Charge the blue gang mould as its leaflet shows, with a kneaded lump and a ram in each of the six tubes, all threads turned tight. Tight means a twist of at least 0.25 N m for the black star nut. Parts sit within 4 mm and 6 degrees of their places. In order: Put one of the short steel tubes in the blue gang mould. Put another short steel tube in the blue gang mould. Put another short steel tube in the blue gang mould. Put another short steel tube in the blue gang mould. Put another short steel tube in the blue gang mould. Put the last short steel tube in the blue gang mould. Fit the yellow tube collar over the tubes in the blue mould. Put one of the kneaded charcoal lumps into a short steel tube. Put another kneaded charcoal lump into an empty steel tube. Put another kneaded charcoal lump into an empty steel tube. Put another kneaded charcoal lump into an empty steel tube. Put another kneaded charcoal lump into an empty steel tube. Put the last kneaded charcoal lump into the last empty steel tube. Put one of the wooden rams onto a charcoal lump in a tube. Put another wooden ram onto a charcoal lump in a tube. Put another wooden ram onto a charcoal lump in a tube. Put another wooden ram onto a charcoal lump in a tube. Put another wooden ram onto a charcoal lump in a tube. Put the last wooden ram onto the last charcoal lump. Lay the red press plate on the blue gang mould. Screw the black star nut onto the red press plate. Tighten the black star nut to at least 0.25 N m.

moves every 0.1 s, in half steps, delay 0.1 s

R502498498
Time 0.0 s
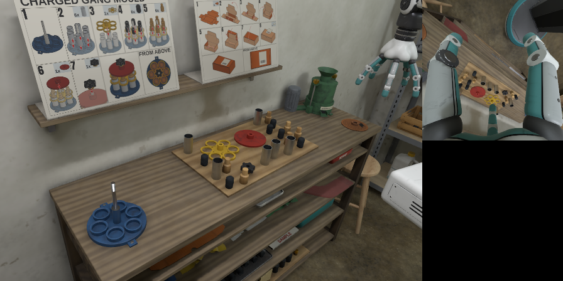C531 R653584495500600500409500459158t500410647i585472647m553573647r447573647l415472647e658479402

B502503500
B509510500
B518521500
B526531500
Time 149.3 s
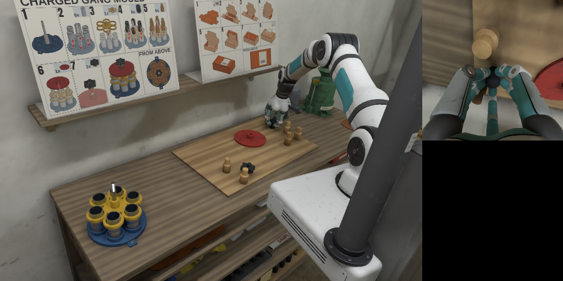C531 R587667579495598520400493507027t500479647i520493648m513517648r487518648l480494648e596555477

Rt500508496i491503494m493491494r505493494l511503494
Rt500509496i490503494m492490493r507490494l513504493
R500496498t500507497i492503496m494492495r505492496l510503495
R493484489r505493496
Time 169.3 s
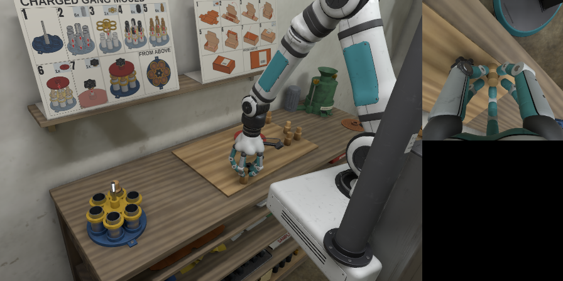C531 R542662472500600500410500457034t500475647i524492646m515520647r485520646l476492647e574513430

Rt500502500i499500500m498498499r501499500l502500500
R502500500t500505500i496501500m496495499r503496500l505502500
Rt500509500i493502501m494492500r505493500l508503500
Rt500511500i490503500m493491500r506491500l511503500
Rt500504500i493502500m498498500r504495500l504501500
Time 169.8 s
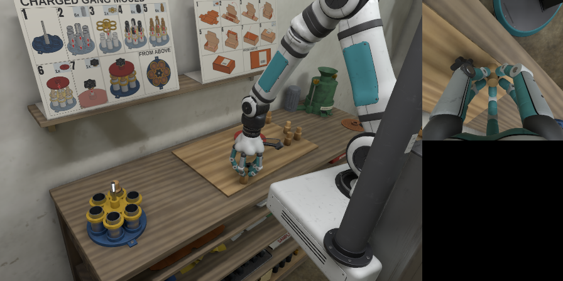C531 R541663472500600500410500457020t500483647i519494647m510514647r489515647l482494647e574513431

Rt500504498i494502497m497495497r504495497l507502497
Rt500506496i493502495m494491494r506492494l510503494
R500496498t500509494i491503493m492489492r507490492l512504492
R490484495t500508495l511504493
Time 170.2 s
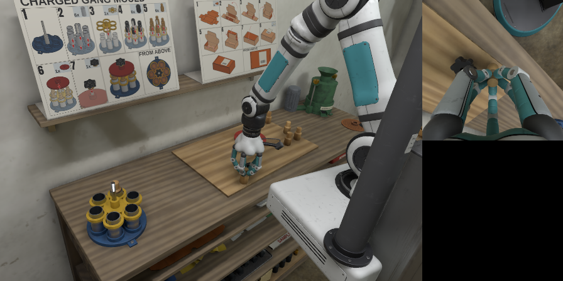C531 R541662472500600500410500457016t500484646i515495645m510513646r491513646l485495646e574513430

R475472488500498500500i492503495m493491493r506491494l510504494
R448468474500496500500i492503496m493491494r506492495
R421470462500494500500
R402468454500486500500
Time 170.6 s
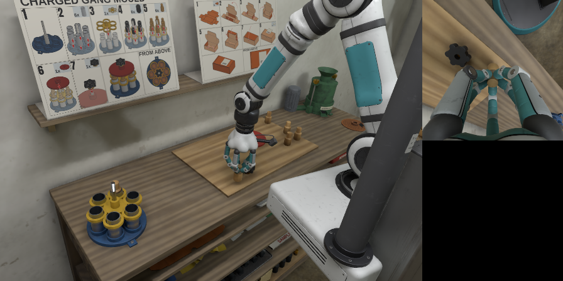C531 R533657469501600500411501455016t500484646i515495645m510513646r491513646l485495646e574511427

R396466450498478502500
R396462450498474502500
R396462450498470502500
R394462450500468500500
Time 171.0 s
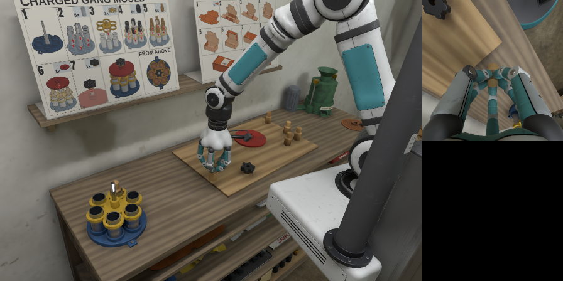C531 R506649457500600500421500438016t500484646i515495645m510513646r491513646l485495646e565512419

R394462450500468500500
R394460450498468502500
R394460452498468502500
R394460452500468502500
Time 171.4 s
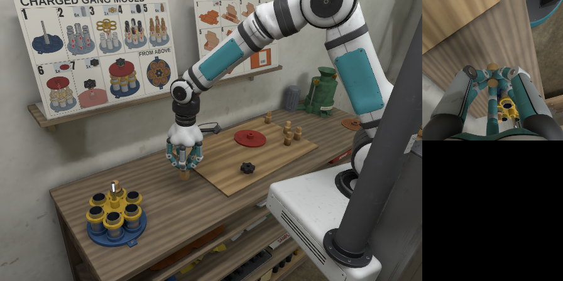C531 R485642448501600500436501423016t500484646i515495645m510513646r491513646l485495646e559515416

R394462450500470502500
R396462450498470502500
R396462450498468500500
R394466450500470500500
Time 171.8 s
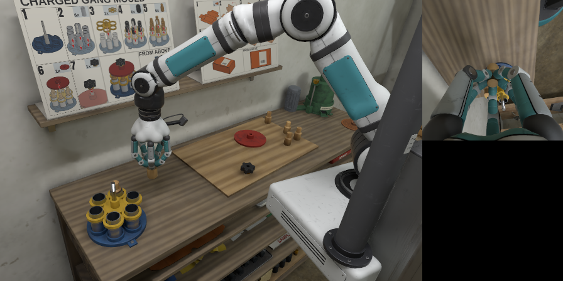C531 R462634438500600500456500410016t500484646i515495645m510513646r491513646l485495646e549521413

R392474450500474502500
R398490454500480502500
R410506457500486502500
R431524465i493502496r506491494l510505494
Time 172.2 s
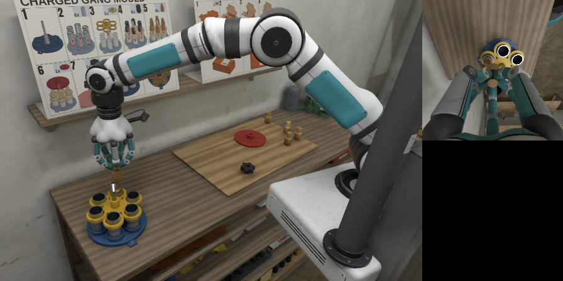C531 R438631429501600500472501404016t500484646i515495645m510513646r491513646l485495646e535533410

R452536476
R475538488
R492532495
R500516498
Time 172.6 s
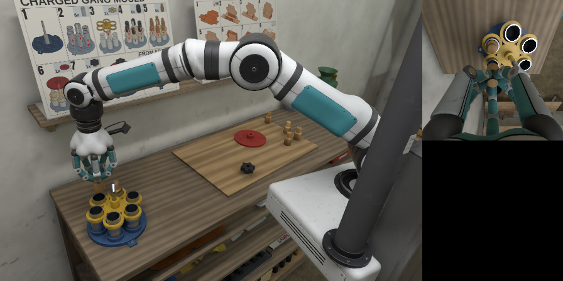C531 R428639424501600500474501403016t500484646i515495645m510513646r491513646l485495646e525547408

R502504500
hold
R504498500
hold
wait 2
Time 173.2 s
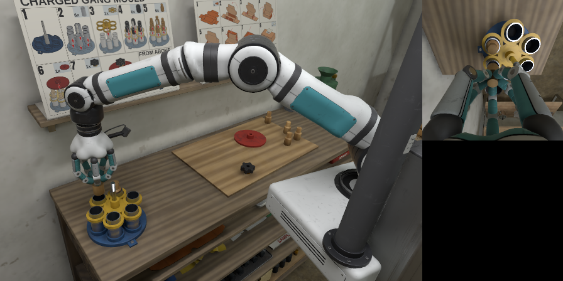C531 R428640424500600500474500403016t500484646i515495645m510513646r491513646l485495646e525547408

hold
R504506498498500502500
R504516498
R502518498498500502500
R502516498
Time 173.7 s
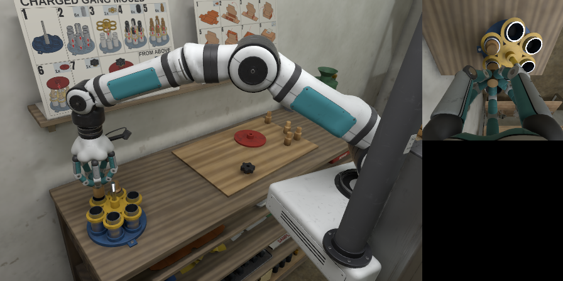C531 R428642424499600499474499404016t500484646i515495645m510513646r491513646l485495646e525547409

R504522500
R504530500i494502497
R502528500
R502518500
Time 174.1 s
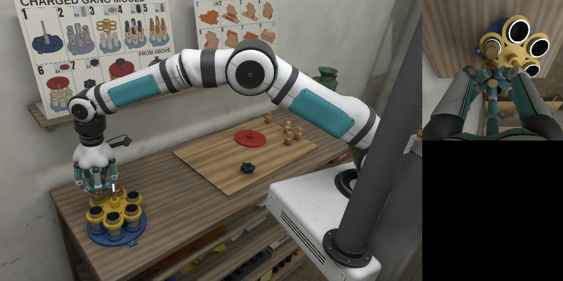C531 R428649424499600499474499404016t500484646i515495645m510513646r491513646l485495646e524550409

R504508498
hold
hold
hold
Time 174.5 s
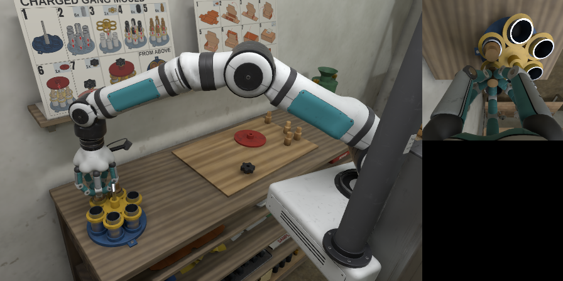C531 R428650424499600499474499404016t500484646i515495645m510513646r491513646l485495646e523550409

R504498500t500506497i495502498m494493496r505493496l507504496
R504500500t500502499i498501499m498498498r502498498l503501498
Rt500499500i501500500m500501500r500501500l499500500
R502498500
Rt500499500m501500500r499500500l499500500
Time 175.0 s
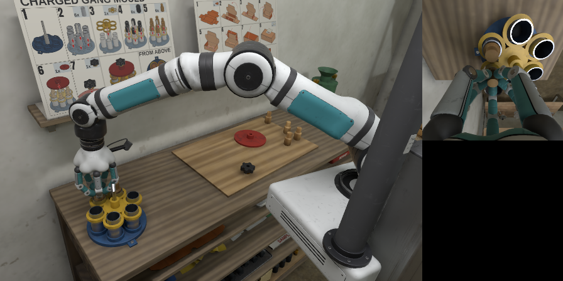C531 R428651424499600499474499403019t500483646i517495646m511514646r490515646l483495646e523550409

R504494500t500499500i501499500m501500500r499500500
R504474500t500497500i503499500m502502500r498502500l497499500
R506452502t500494500i506498500m504506500r496505500l494498500
R521430512t500494500i506498501l494498500
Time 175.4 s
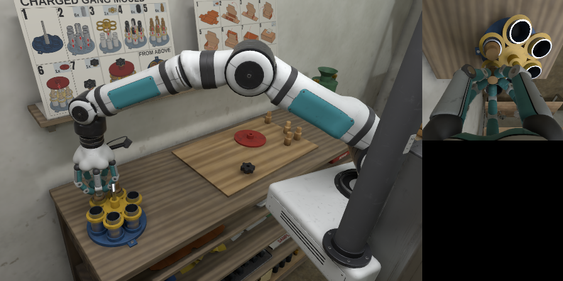C531 R428647424499600499474499403022t500481646i518494646m512515646r489516646l482494646e524549409

R540420527500502500500t500495500
R570436547500506500500l497499500
R593468563500506500500r499501500
R604492574500506500500i501500500
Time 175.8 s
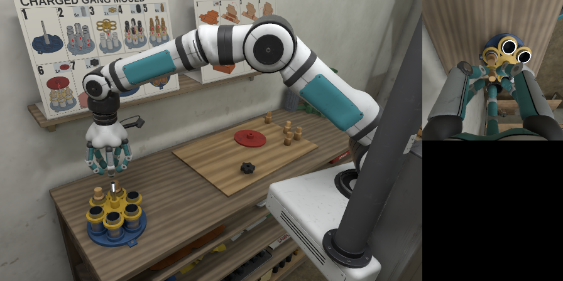C531 R442634434498600499471499404034t500475646i523492646m515520647r485520646l476493646e536533412

R604504576502508498500
R604508574502508498500
R604508572500508498500
R606508574500508500500
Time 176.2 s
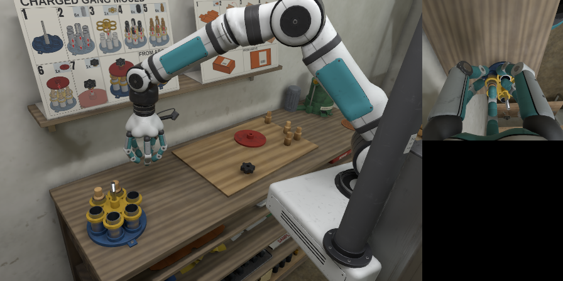C531 R465636450499600499465499406034t500475646i524492646m515520647r485520646l476492646e548522417

R606508574502506500500
R606508574502506498500
R604508574500508498500
R604508574500508498500
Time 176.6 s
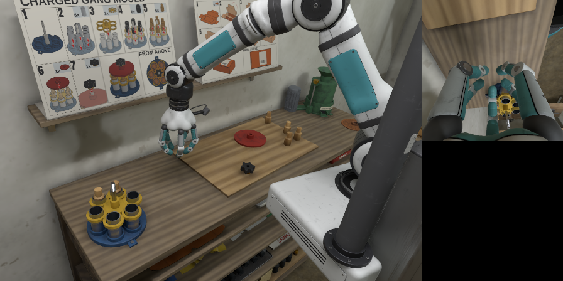C531 R487638465499600499460499408034t500475646i524492646m515520647r485520646l476492646e559516422

R604508574502506500500
R606508574502506500500
R606508574500508498500
R604508574500508498500
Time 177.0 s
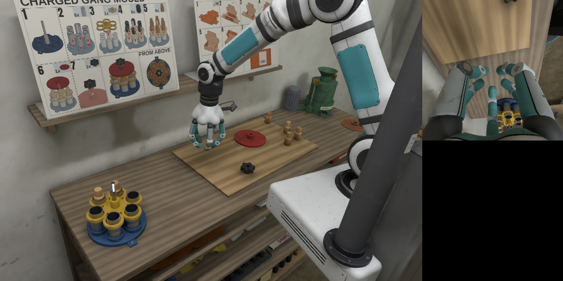C531 R510640481499600499455499410034t500475646i524492646m515520647r485520646l476492646e569514427

R604510574502506498500
R606510574502506498500
R606508574502508500500
R604508574502508500500
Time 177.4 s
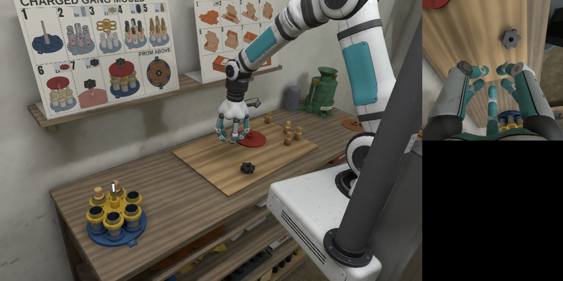C531 R530642495499600499452499412034t500475646i524492646m515520647r485520646l476492646e575513432

R604508574502508498500
R604508574500508498500
R604508576500506498500
R606508576502506498500
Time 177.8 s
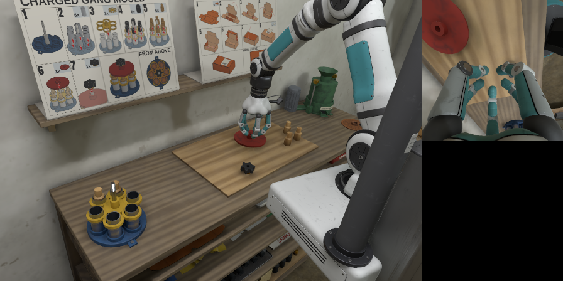C531 R553644511499600499447499416034t500475646i524492646m515520647r485520646l476492646e582515439

R606510574502508500500
R604510572502508500500
R604510572502506498500
R598510570502504498500
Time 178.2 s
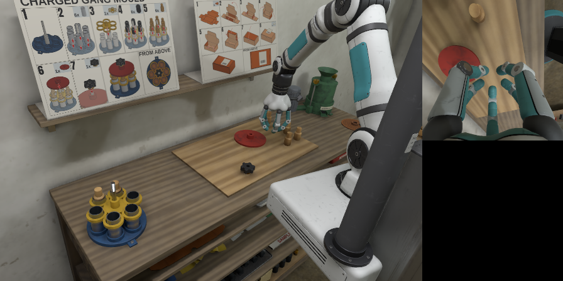C531 R575647527499600500442499418034t500475646i524492646m515520647r485520646l476492646e590519448

R589512565500504500500
R574514552
R557516540
R538520525502500498500
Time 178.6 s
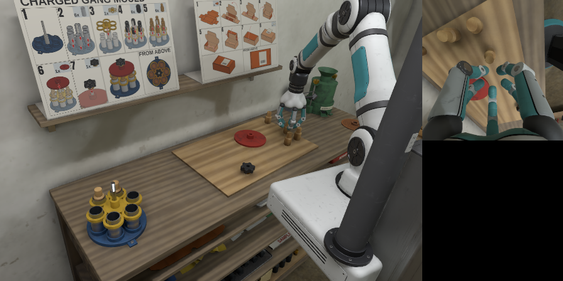C531 R595650541499600499440499420034t500475646i524492646m515520647r485520646l476492646e599528459

R523522514
R508514505
R502504500
hold
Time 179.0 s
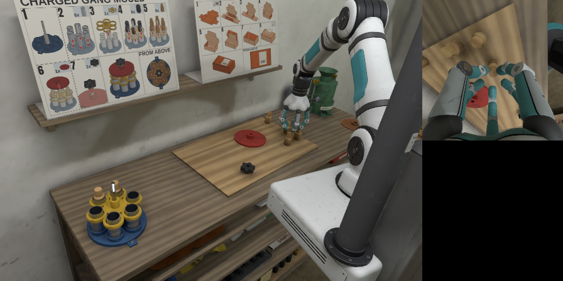C531 R598654543500600500440500420034t500475646i524492646m515520647r485520646l476492646e600530461

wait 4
R500498498
hold
hold
R500516496
R498534494
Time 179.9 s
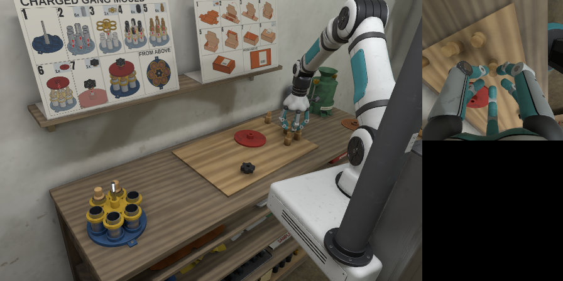C531 R598654543500600500440500420034t500475646i524492646m515520647r485520646l476492646e600530462

R498540496
R500532498
R502518498
hold
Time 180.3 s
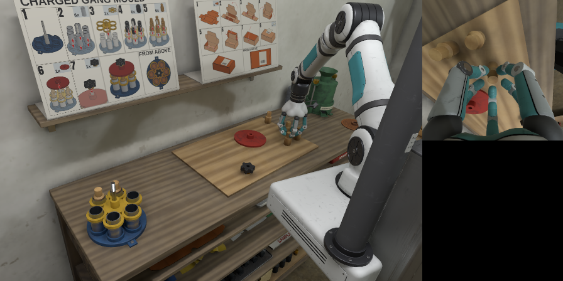C531 R597662543500600500440500420034t500475646i524492646m515520647r485520646l476492646e600534465

hold
hold
Ri499500500m499499500r501499500l501500500
R500500498t500504500i495501500m497496500r503497500l504501500
Rt500508500i492502500m495493500r505494500l507502500
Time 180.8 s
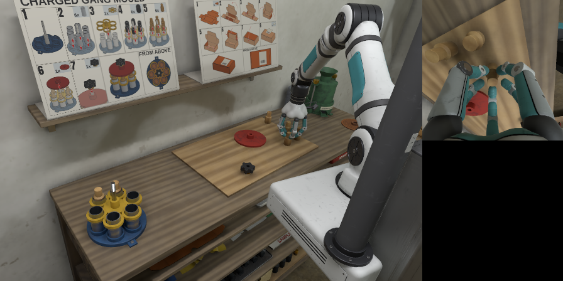C531 R597662542500600500440500420034t500475646i524492646m515520647r485520646l476492646e600534465

Rt500510500i490503500m493491500r506492500l510503500
Rt500509500r505493500
Rt500503499i494502497m496495497r503495498l505502498
Rt500505497i491503495m494492494r505493495l508503495
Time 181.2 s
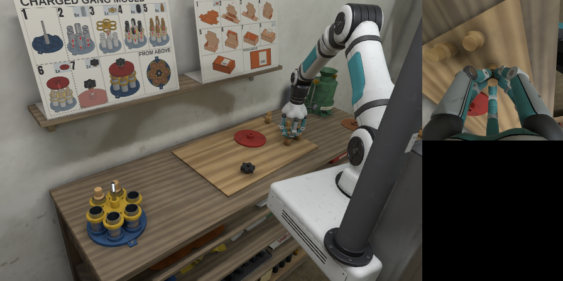C531 R597662542500600500440500420018t500483647i516495647m510513648r490514647l484495647e600534465

R500496498t500507495i489504493m493490492r507490493l511503493
R491484491r507491494l510503494
R476472478r506492494
R450470458m494492494
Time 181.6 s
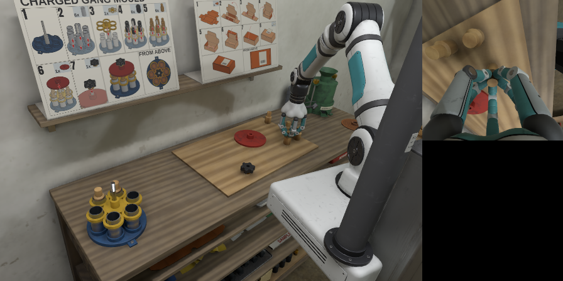C531 R595660541500600500440500420016t500484646i515495646m509512646r491513646l484495646e599531462

R427472440
R412476427500502500500
R407478421
R405480419
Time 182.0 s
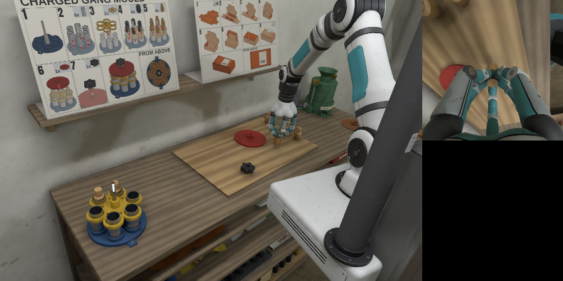C531 R577655526501600500440501420016t500484646i515495646m510513646r491513645l484495646e591523453

R405480419498502502500
R403480419
R403480419500502500500
R405480419500502500500
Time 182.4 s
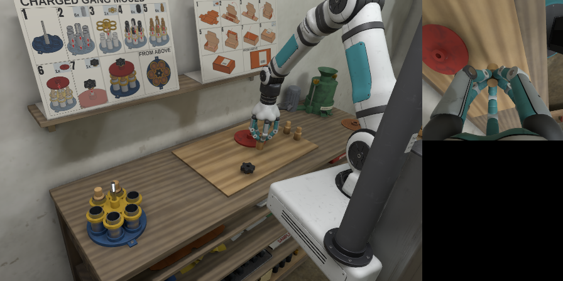C531 R555651509501600501439501421016t500484646i515495646m510513646r491513645l485495646e583516442

R405480421498502502500
R405480421498502502500
R405480419
R405480419500502502500
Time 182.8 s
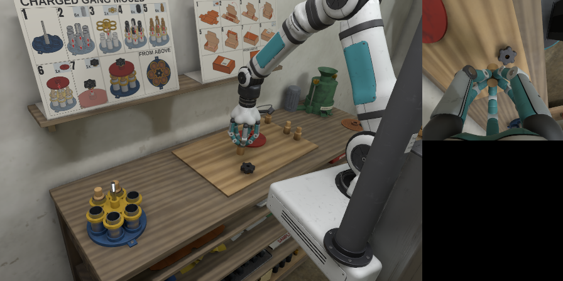C531 R534647493501600501438501422016t500484646i515495646m510513646r491513645l485495646e576513432

R407480421498504502500
R407480421
R405480421498502500500
R405480421
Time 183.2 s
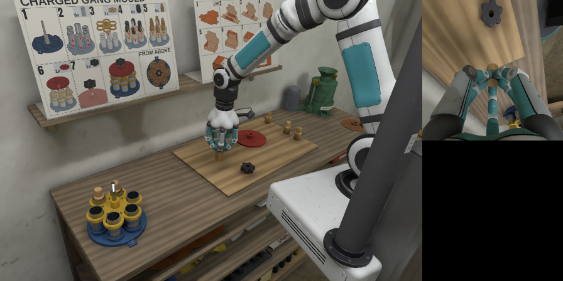C531 R512643476501600500436501423016t500484646i515495646m510513646r491513645l485495646e569512425

R405478421500502502500
R405478421500502502500
R407480419498502502500
R405480419498502502500
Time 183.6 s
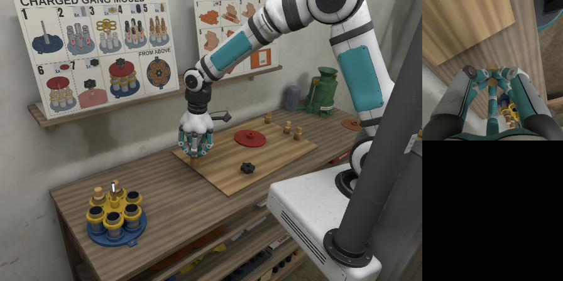C531 R491639459500600501435501424016t500484646i515495646m509512646r491513645l484495646e562514419

R405480421498502500500
R405482421498502500500t500507496i490503494m495492496
R407484421500502502500
R412488425500502502500
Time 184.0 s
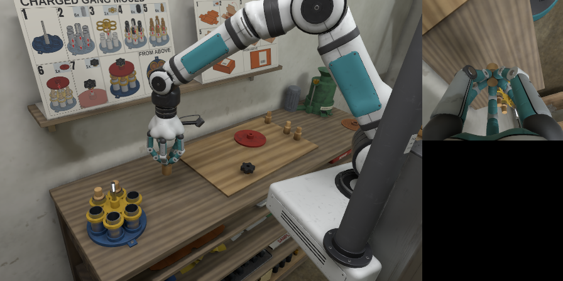C531 R469635442501600500434501425016t500484646i515495646m509513646r491513645l485495646e552519413

R420496430
R435506443
R450514456
R468520471
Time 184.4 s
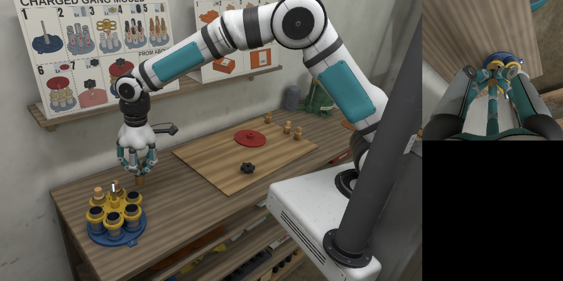C531 R455636431501600500433501426016t500484646i515495646m509512646r491513645l485495646e544524410

R483522483
R493512493
hold
hold
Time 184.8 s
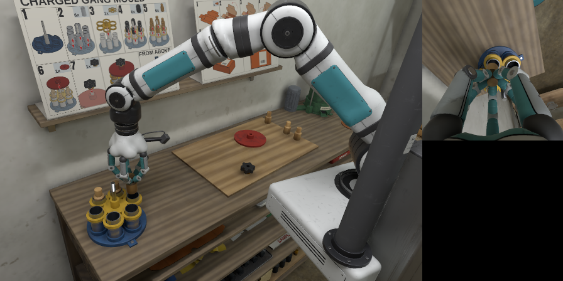C531 R451640428500600500433500426016t500484646i515495646m509512646r491513645l485495646e539528409

Ri489502494r505493496
hold
hold
R504498500
R506498500
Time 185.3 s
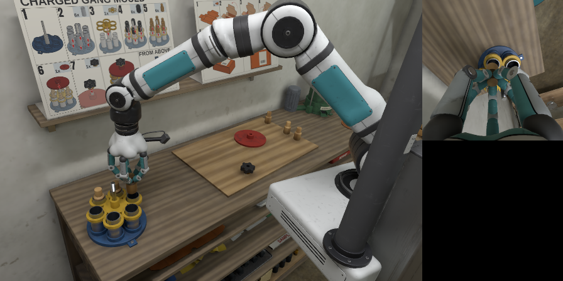C531 R451640428500600500433500426016t500484646i515495646m509512646r491513646l484495646e539528409

hold
hold
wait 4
R504506498498500500500
R504516498496500500500
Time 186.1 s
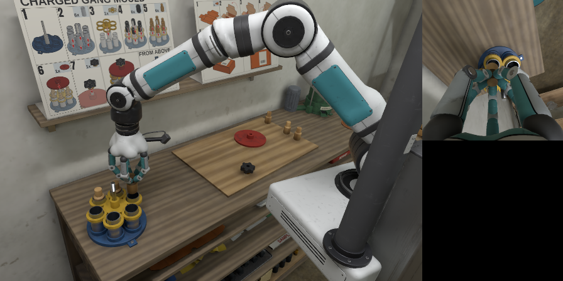C531 R452641428500600500433500426016t500484646i515495646m509512646r491513646l484495646e539528409

R504518498496500500500
R504518500
R504524500
R504528500
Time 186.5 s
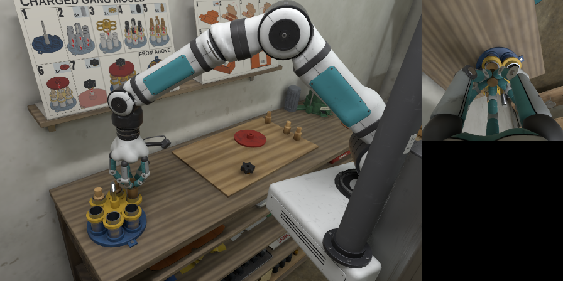C531 R452646427500600498433498426016t500484646i515495646m509512646r491513646l484495646e538530410

R502526498
R502520498
hold
R504500500
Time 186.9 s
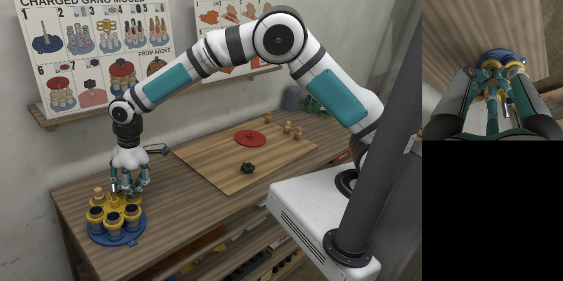C531 R452650427500600498433498426016t500484646i515495646m509512646r491513646l484495646e536532410

hold
hold
R502498500t500506497i492501496m496494497r504494497l507502497
Rt500502499i497500499m499498499r501498499l502501499
Rt500499500i501500500m500501500r500501500l499500500
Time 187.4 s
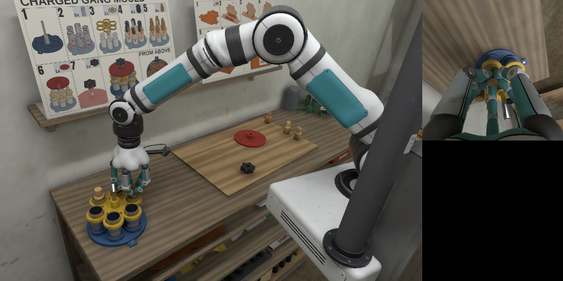C531 R452650427500600498433498426016t500484646i515495646m510513646r490513646l484495646e536532410

R504498498
Rt500499500m500501500r500501500
R504494500t500499500i501500500m501501500r499501500l499500500
R506476504t500497500i503499500m502502500r498502500l497499500
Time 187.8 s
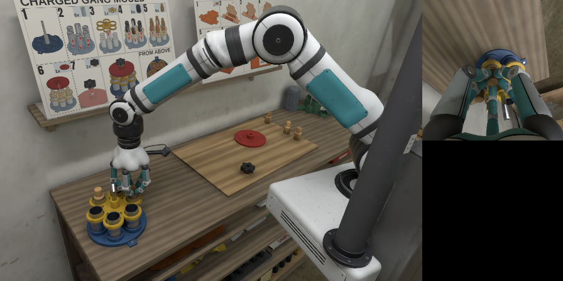C531 R452651427500600498433498426020t500482646i517495646m510514647r490515646l483494646e536532410

R515458511t500494500i507497500m505506500r496505500l493498500
R541448531i507498500l494498500
R569450555500502500500t500496500
R590464571500504500500m501502500
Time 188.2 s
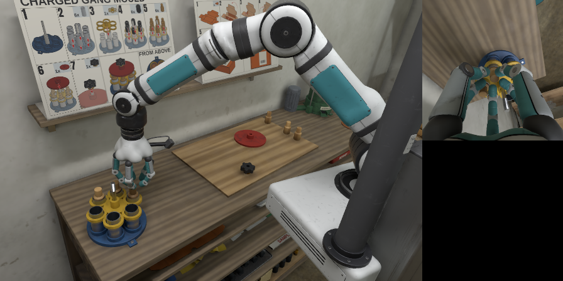C531 R458642432500600498433498426031t500477646i522493646m514519647r487519646l477493646e544524412

R599482578500506500500r499501500
R603496582502508500500t500499501
R603502582502508498500
R603504582500508498500
